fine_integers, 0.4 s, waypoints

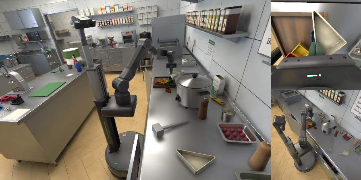R 537 453 114, 0 0 -100, 100 8 0, 3. Base. Camera 398 -993 715, -18 86 -48, 98 14 -11
53709,45330,11441,-21249,-23136,28,311,0,0,0

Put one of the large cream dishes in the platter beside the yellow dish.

37733,44147,11452,-22272,-22184,-47,0,1,2,-2
